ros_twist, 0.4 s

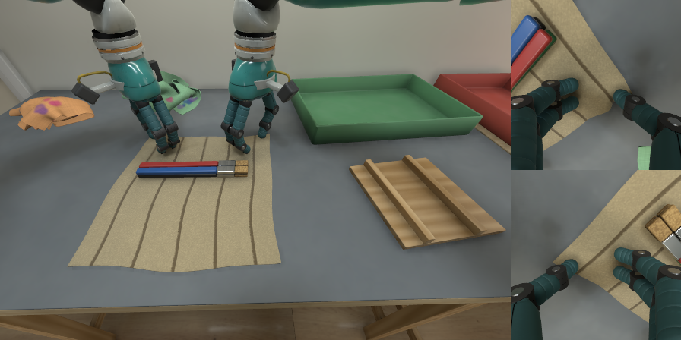R 528 5 18, -2 3 -100, -72 69 3, 39, tips 0 -28 145, 12 28 147, -12 27 147. L 527 189 17, -1 -2 -100, 70 71 -2, 38, tips 0 28 145, 12 -27 146, -12 -27 146. Base. Head 0 45. Camera 189 0 265, 71 0 -71, 0 -100 0

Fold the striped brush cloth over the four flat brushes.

right_twist: {linear: {x: -0.001, y: 0.000, z: 0.001}, angular: {x: 0.01, y: 0.00, z: -0.01}}
right_gripper: {position: 0.031}
right_thumb: {thumb_x: 0.000, thumb_y: 0.006, thumb_z: -0.001}
right_index: {index_x: 0.000, index_y: -0.006, index_z: -0.001}
right_middle: {middle_x: 0.000, middle_y: -0.003, middle_z: 0.000}
left_twist: {linear: {x: 0.000, y: 0.000, z: 0.000}, angular: {x: 0.00, y: 0.00, z: 0.00}}
left_gripper: {position: 0.001}
left_thumb: {thumb_x: 0.000, thumb_y: -0.045, thumb_z: -0.015}
left_index: {index_x: 0.000, index_y: 0.033, index_z: -0.008}
left_middle: {middle_x: 0.000, middle_y: 0.038, middle_z: -0.011}
cmd_vel: {linear: {x: 0.000, y: 0.000}, angular: {z: 0.000}}
head: {pan: 0.00, tilt: 0.00}
